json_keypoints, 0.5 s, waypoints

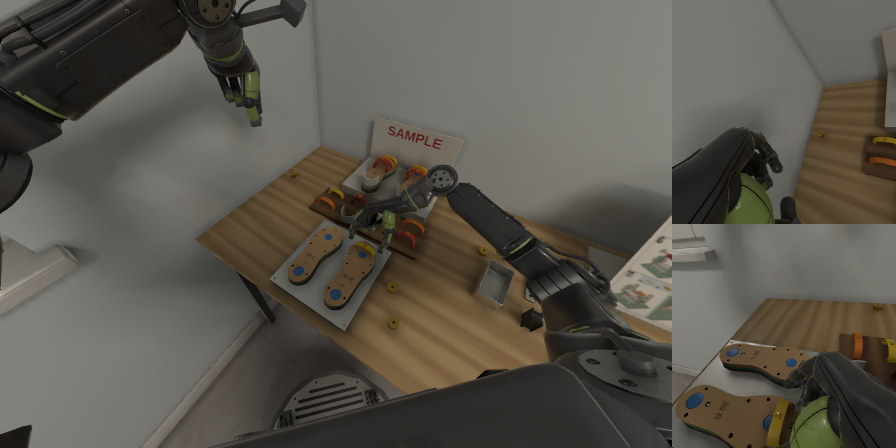R 419 -159 75, -48 44 -76, 70 71 -3, 46, tips 15 5 124, 15 88 125, 7 43 74, -10 41 65, -21 39 58. L 571 46 331, 0 1 -100, -100 0 0, 16, tips 17 -25 106, 17 -69 107, 6 -44 74, -10 -40 66, -21 -39 59. Base. Head -11 49. Camera 100 -17 533, 64 -13 -75, -20 -98 0
{"right": {"points": [476.9, -212.0, 165.9, 396.2, -182.6, 75.9, 442.4, -136.0, 73.7], "thumb": [14.6, 5.2, 124.4], "index": [14.6, 88.4, 125.4], "middle": [6.7, 43.2, 73.7], "ring": [-9.8, 41.1, 64.7], "little": [-21.2, 38.6, 58.2]}, "left": {"points": [571.2, 45.3, 451.4, 553.1, 46.0, 331.4, 589.0, 45.9, 331.4], "thumb": [17.2, -25.4, 106.0], "index": [17.0, -69.0, 107.2], "middle": [6.2, -43.5, 74.4], "ring": [-9.8, -40.4, 66.1], "little": [-21.4, -38.8, 59.5]}, "base": [0.0, 0.0, 0.000], "head": [-0.198, 0.851]}

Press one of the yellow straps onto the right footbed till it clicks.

{"right": {"points": [475.7, -211.2, 173.2, 395.7, -181.8, 82.6, 441.6, -135.4, 80.7], "thumb": [14.5, 5.5, 124.5], "index": [14.5, 88.2, 125.4], "middle": [6.7, 43.2, 73.8], "ring": [-9.8, 40.1, 65.7], "little": [-21.2, 38.8, 59.7]}, "left": {"points": [571.1, 45.3, 451.4, 552.9, 45.9, 331.5, 589.0, 45.8, 331.4], "thumb": [16.5, -25.1, 106.0], "index": [16.6, -68.9, 107.1], "middle": [6.5, -43.5, 74.8], "ring": [-9.8, -40.4, 66.2], "little": [-21.2, -38.8, 59.5]}, "base": [0.0, 0.1, 0.000]}
